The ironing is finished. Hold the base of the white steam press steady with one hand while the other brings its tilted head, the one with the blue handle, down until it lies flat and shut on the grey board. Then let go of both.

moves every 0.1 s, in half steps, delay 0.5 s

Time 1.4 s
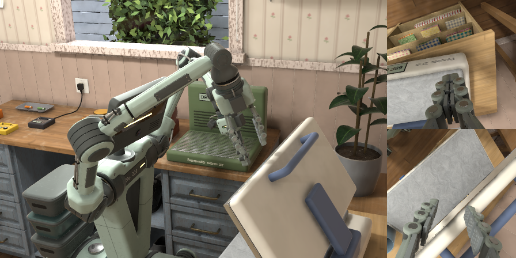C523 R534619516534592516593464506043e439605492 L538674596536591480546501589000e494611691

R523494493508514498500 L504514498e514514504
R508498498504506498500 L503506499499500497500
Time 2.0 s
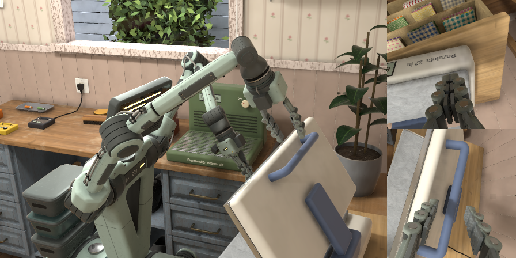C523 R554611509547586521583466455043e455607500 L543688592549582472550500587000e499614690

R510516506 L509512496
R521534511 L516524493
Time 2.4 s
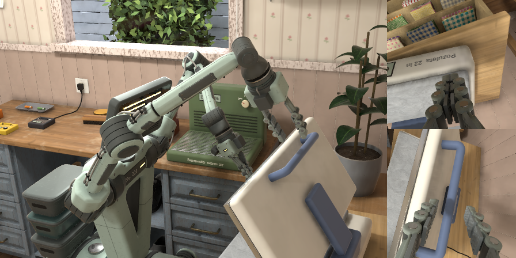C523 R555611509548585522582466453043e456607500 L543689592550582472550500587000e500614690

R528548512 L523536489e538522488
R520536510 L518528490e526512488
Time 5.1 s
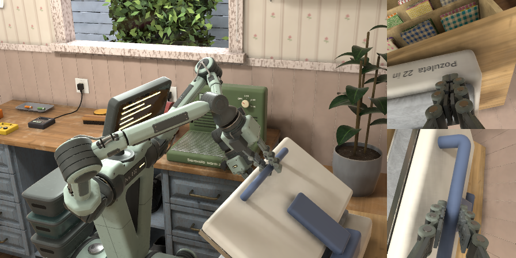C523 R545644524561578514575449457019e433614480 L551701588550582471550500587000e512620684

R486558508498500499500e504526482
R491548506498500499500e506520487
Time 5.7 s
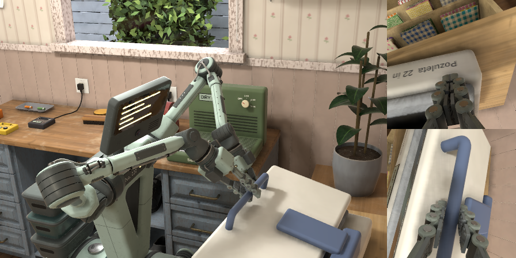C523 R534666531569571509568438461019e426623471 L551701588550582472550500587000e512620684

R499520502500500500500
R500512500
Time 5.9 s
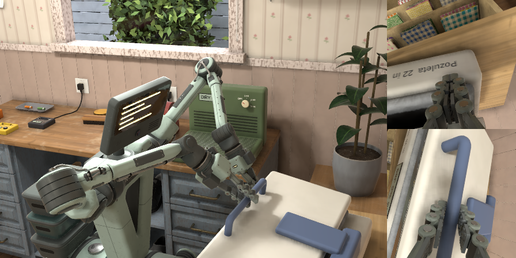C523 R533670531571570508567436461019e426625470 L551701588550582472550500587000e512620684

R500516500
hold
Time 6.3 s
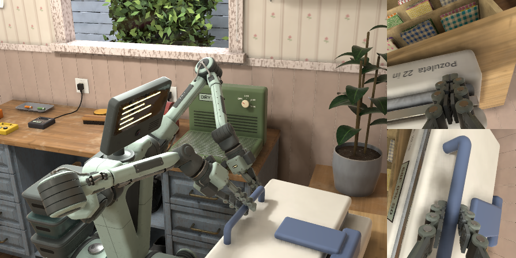C523 R531677532571570507566436462019e427627469 L551701588550582472550500587000e512620684

R503504499501500503523
hold
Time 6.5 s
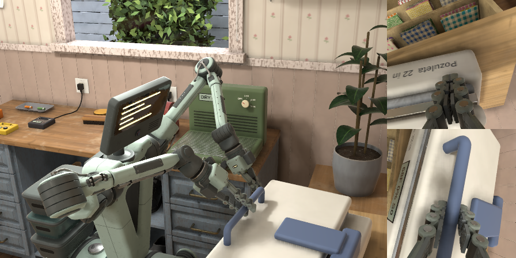C523 R531677532572569507566435462018e427627468 L551701588550582472550500587000e512620684

hold
R503502499
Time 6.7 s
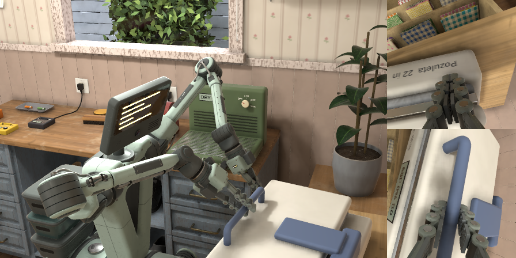C523 R531677532572569507566435462018e427627468 L551701588550582472550500587000e512620684

hold
hold
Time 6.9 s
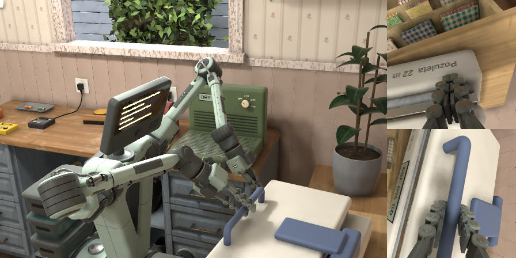C523 R531677532572569507566435462018e427627468 L551701588550582472550500587000e512620684

R501500498
R497494498502500501500 L507500497
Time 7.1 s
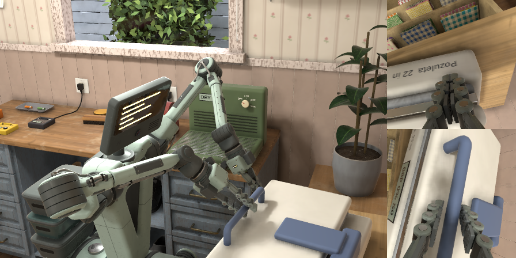C523 R531677532572569507566436462033e427627468 L551701588550582472550500587000e512620684

R490488496502500504500 L502492501500500500540
R480476495505500508500 L491474506500500500540
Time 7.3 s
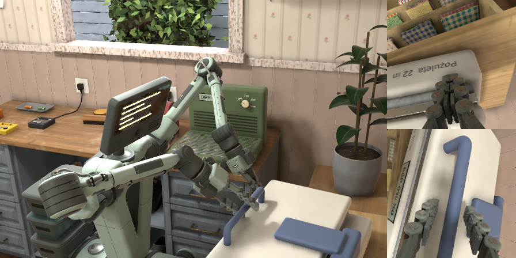C523 R531677532572569507566436462042e427627468 L551701588550582472550500587000e512620684

R471464494506500509500 L478458512498500499540
R463454491505500510500e469500497 L470448514498500499540
R461448490506498513538e469498500 L470444519500500500540
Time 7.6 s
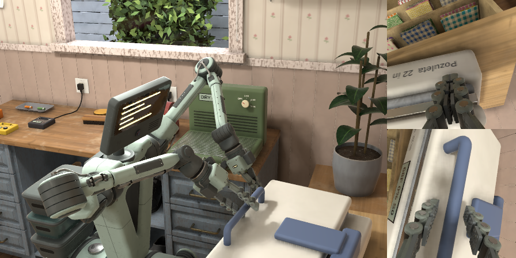C523 R531677532572569507566436462042e427627468 L551701588550582472550500587000e512620684

R461446490508498514500 L470442519502500501540
R464444490508500514500e486508496 L469440516502500501540
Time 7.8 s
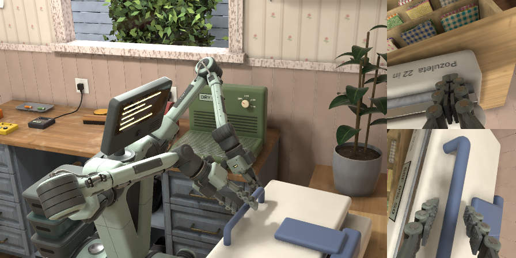C523 R530676531571570508567437461042e425627468 L551701588549582472550500587000e511620684

R468444487508502514500e499510494 L471442517500500500540
R472448485506500513500e498502499 L473446516500500500540
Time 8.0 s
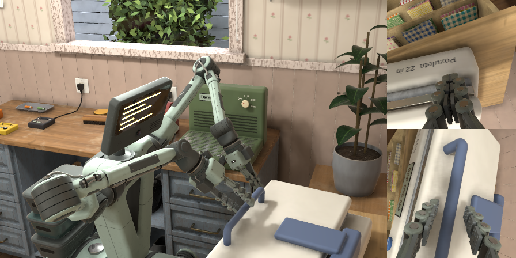C523 R527672531568572510569440460042e422628467 L548696589550582471550500587000e508619687

R479460489505500510500e496496502 L479458511
R486472492503500507500 L487472506
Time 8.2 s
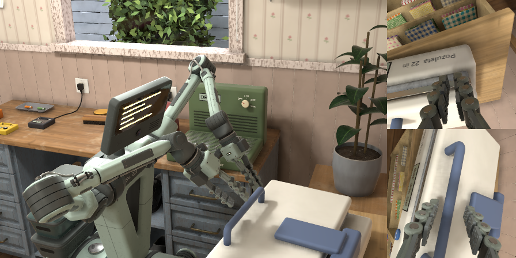C523 R523666530565575512572444459042e419628467 L545690591550582471550500587015e504619691

R495488497 L493488503
hold
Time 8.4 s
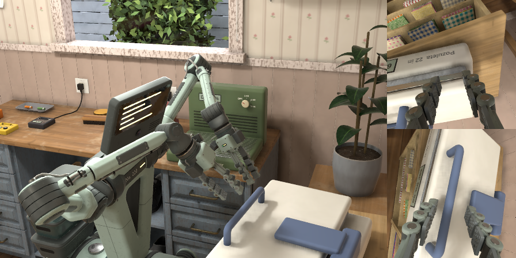C523 R518659529561578515575450457050e417629467 L542683593550582471550500587040e501619694

hold
hold
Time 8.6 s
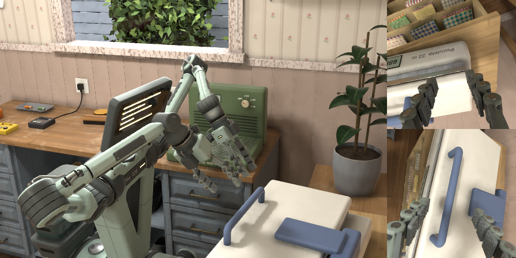C523 R515653527557581517577455456076e416629466 L538677595550582471550500587052e497620697

hold
hold
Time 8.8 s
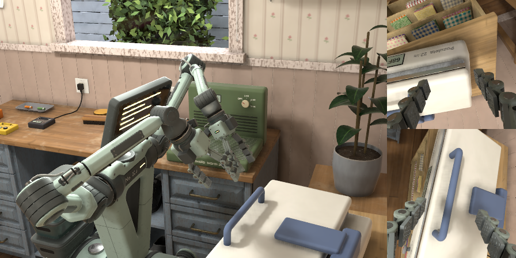C523 R513650526555582518579457455079e416629467 L537673596550582471550500587078e496619698

hold
hold
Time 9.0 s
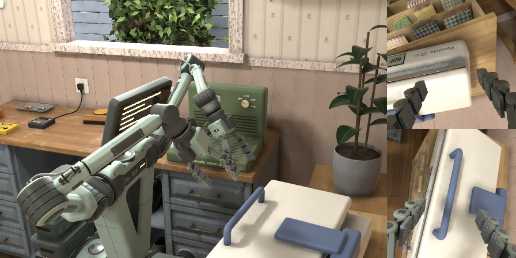C523 R513650526554582518579457455079e416629467 L536673596550582471550500587080e496619698

hold
hold
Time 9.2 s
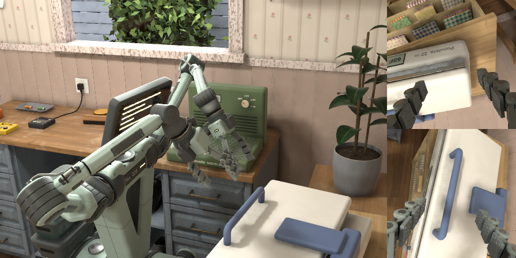C523 R513650526554582518579457455080e416629467 L536673596550582471550500587080e496619698

hold
hold
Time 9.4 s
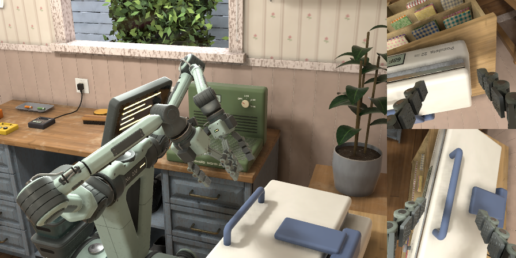C523 R513650526554582518579457455080e416629467 L536673596550582471550500587080e496619698

hold
hold
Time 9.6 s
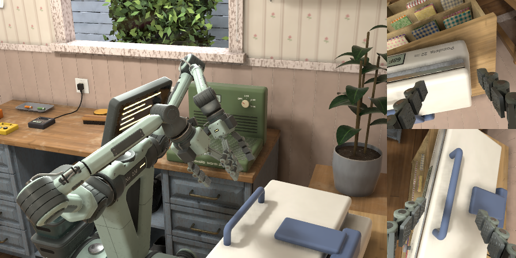C523 R513650526554582518579457455080e416629467 L536673596550582471550500587080e496619698

done
